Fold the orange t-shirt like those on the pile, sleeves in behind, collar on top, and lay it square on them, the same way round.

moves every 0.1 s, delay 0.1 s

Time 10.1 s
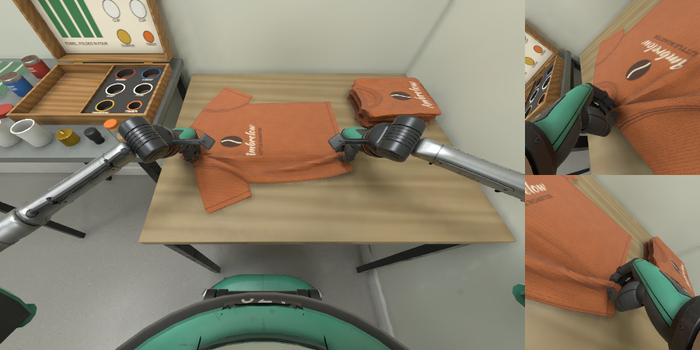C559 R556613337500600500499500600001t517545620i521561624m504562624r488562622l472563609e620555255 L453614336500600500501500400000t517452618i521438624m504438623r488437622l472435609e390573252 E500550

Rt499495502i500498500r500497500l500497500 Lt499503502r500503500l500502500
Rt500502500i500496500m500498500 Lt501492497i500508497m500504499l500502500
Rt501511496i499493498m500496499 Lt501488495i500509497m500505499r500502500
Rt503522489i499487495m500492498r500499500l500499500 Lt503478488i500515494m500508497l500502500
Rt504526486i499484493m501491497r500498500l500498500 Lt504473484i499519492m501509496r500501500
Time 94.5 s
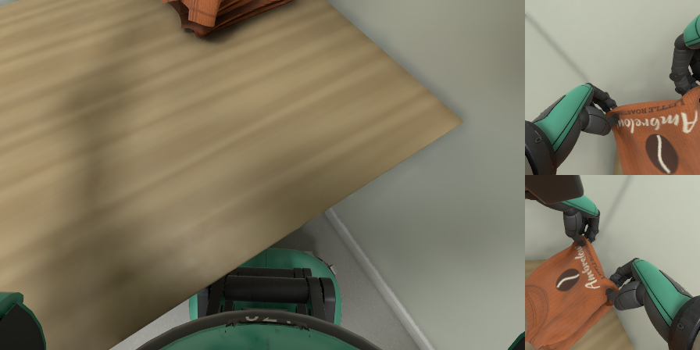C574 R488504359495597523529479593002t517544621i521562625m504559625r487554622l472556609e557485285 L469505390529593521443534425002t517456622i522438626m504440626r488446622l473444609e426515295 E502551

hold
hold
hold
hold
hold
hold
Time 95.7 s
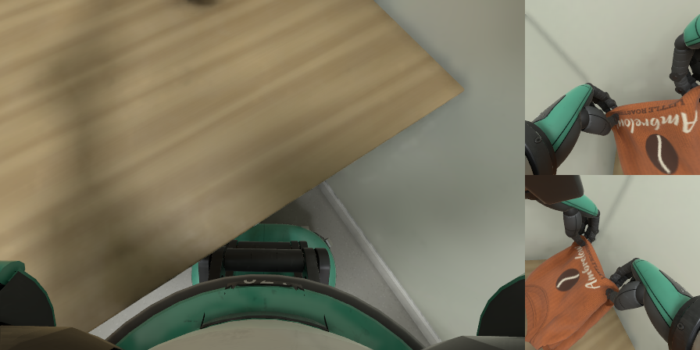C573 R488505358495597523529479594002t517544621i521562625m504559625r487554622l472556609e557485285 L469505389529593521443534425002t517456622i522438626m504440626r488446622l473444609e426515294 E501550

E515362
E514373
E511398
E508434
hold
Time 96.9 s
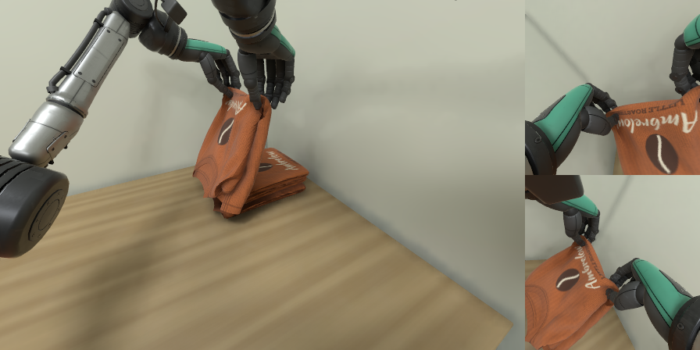C531 R497517349496597524536479591002t517544621i521562625m504559625r487554622l472556609e560498270 L481517381531593518438534430002t517456622i522438626m504440626r488446622l473444609e430528290 E506508

Re498482488
Re495476484
Re493475482
Re491477481
Re488478481
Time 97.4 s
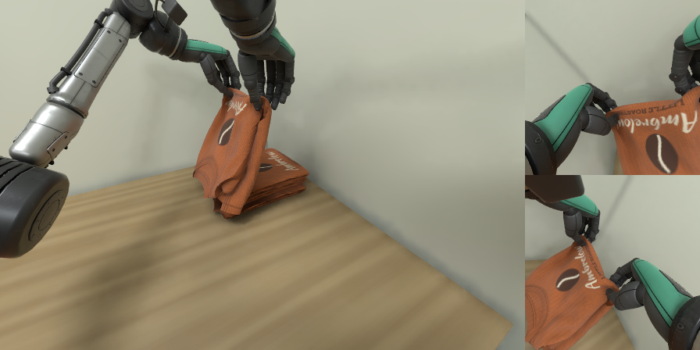C531 R497518349497597524536479591002t517544621i521562625m504559625r487554622l472556609e559490265 L481518381531593518438534430002t517456622i522438626m504440626r488446622l473444609e430528290 E506508

Re487480480
Re487482482
hold
hold
hold
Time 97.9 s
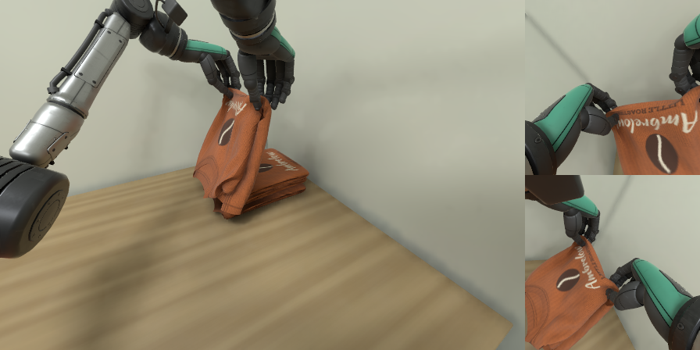C531 R497518349496597524536479591002t517544621i521562625m504559625r487554622l472556609e553481256 L481518381531593518438534430002t517456622i522438626m504440626r488446622l473444609e431528290 E506508

hold
hold
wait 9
R503502501499501501500 L503502501
R506505502499502501500 L506506502
R509508503499502502500e509507508 L509509504501500501500
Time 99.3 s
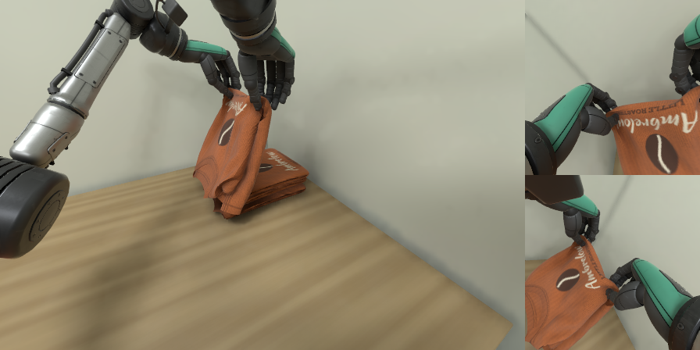C531 R498518349496597523536480591002t517544621i521562625m504559625r487554622l472556609e553481257 L481518381531593519438534430002t517456622i522438626m504440626r488446622l473444609e431528290 E506508

R510510504498503502500m500492496e513512511 L510510505
R512511505498503502500e513513512 L511511505501500501500
R512511505498503502500e512512511 L511512505
R510511505498503502500e512513511 L511512505501500501500
R510511505498504502500e510513511 L510511505
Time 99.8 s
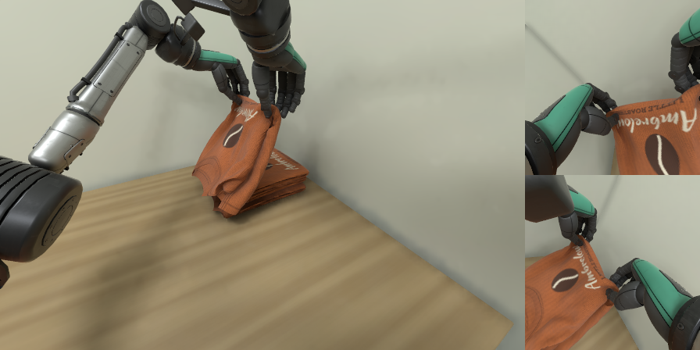C531 R503523351494598521541484590002t517544621i521562625m504559625r487554622l472556609e559486261 L486523383529594520437534430002t517456622i522438626m504440626r488446622l473444609e433530291 E506508

R509509504498503502500e509511508 L509509505
R508507502498502502500e508508506 L507508503
R504504501499501501500e505505503 L504504502501500501500
hold
L499500500500500500500
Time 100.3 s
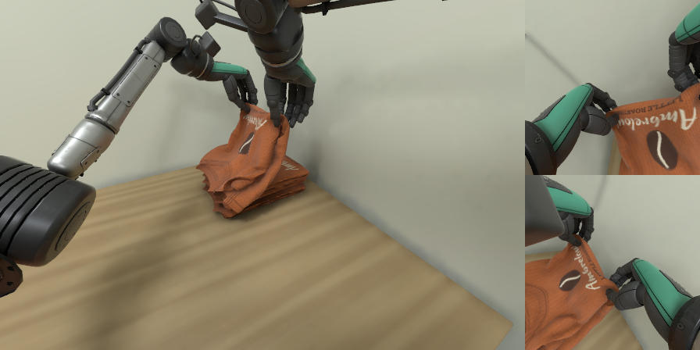C531 R507527353491598518546488588002t517544621i521562625m504559625r487554622l472556609e563491265 L490528385528594520437534431002t517456622i522438626m504440626r488446622l473444609e435532291 E506508

hold
hold
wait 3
R501501501498502501500 L501501501501500499500
R503503501496503502500 L503503502501501498500
R505505502495504503500 L504505502501502498500
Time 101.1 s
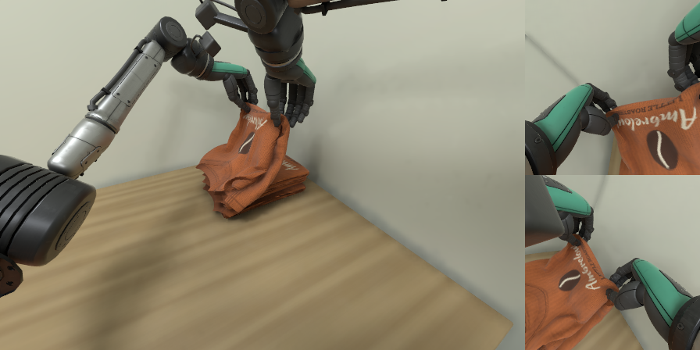C531 R507528353491598517547489588002t517544621i521562625m504559625r487554622l472556609e563492265 L491528385529594521437535431002t517456622i522438626m504440626r488446622l473444609e436532291 E506508

R505506502494505504500 L504505502501503498500
R506506502493506504500 L504506502501503497500
R506506503493506504500 L505507502501503496500
R506507503493506503500 L506508502
R506508502494505502500 L506507502501502499500
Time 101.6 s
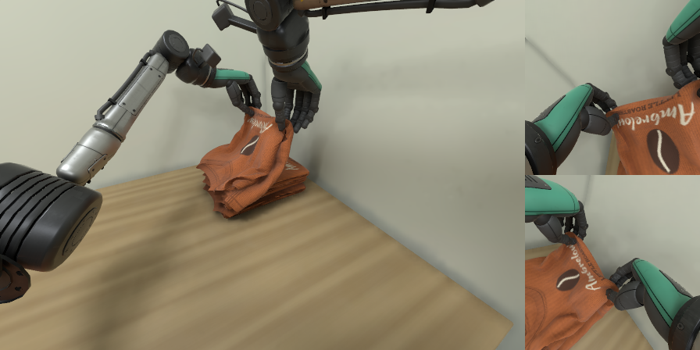C531 R509530354486599507555502584002t517544622i521562625m504559625r487554622l472556609e561495268 L493531386534592521435539435002t517456621i522438626m504440626r488446622l473444609e436534292 E506508

R506508502495504500500 L506507502502501500500
R505508502496503499500 L506508502502501501500
R505508502497502498500 L506508502501500502500
R505507502497502497500 L505507502501500502500
R504507502497502497500 L504507502
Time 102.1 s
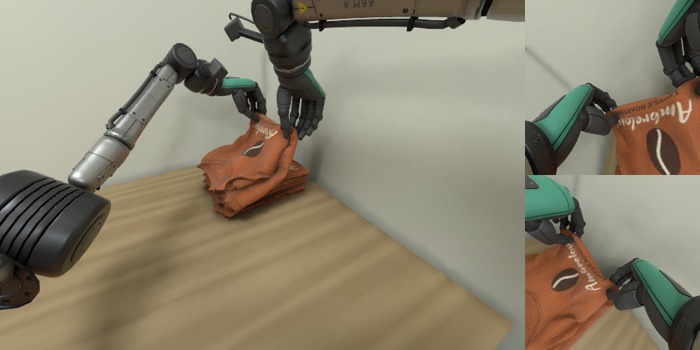C531 R512535355486599500560509579002t516544622i521562625m504559625r487554622l472556609e559498270 L496535387534592522433540437002t517456621i522438626m504440626r488446622l473444609e438536292 E506508

R504507501497502498500 L504507501502500501500
R504506501498502498500 L504506501502500502500
R503505501498501499500 L502505501
R501503500499501499500 L501503501
hold
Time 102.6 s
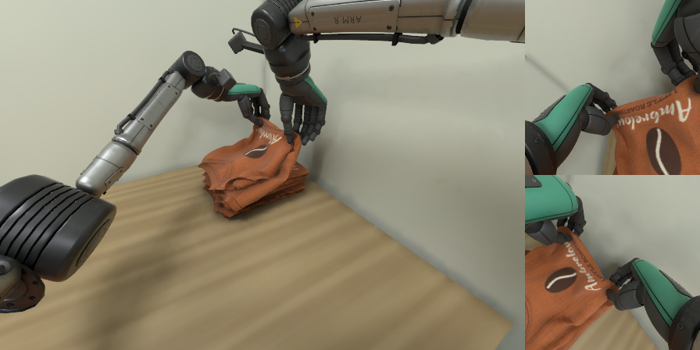C531 R514538356489599496563510577002t516544622i521562625m504560625r487554622l472556609e556500272 L498538388531592524432539438002t517456621i522438626m504440626r488446622l473444609e439538292 E506508

hold
hold
R500499500
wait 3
R501502499 L501502500
R503505500500499499500 L503504501500500501500
R504507500 L504507501
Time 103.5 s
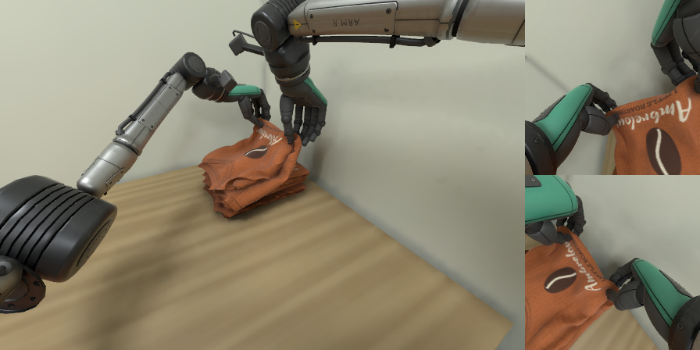C531 R515539356489599495564510576002t516544622i521562625m504560625r487554622l472556609e556500272 L499539388531592524432539438002t517456621i522438626m504440626r488446622l473444609e439538292 E506508

R505508500500500499500 L505507501501499502500
R505509500500500499500 L505509501501499502500
R504510501500500498500 L504510501501499502500
R503511501 L504511501
R503511500 L503511502
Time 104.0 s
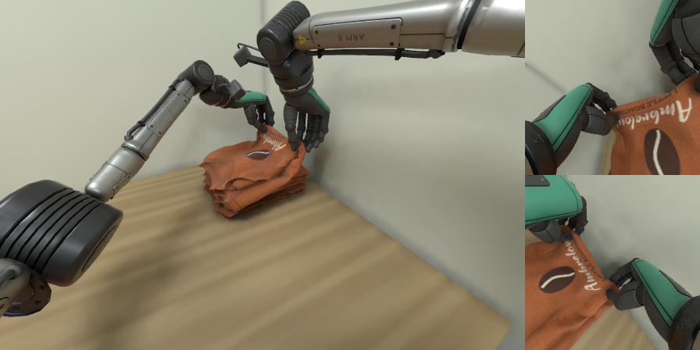C531 R517543357491600495563509577002t516544622i521562625m504560625r487554622l472556609e558501272 L501544389528593525431538438002t517456621i522438626m504440626r488446622l473444609e440540292 E506508

R504510500 L503510502499500501500
R503509500 L502509502
R502508501 L502508501
R501507500 L501507501
R501504500
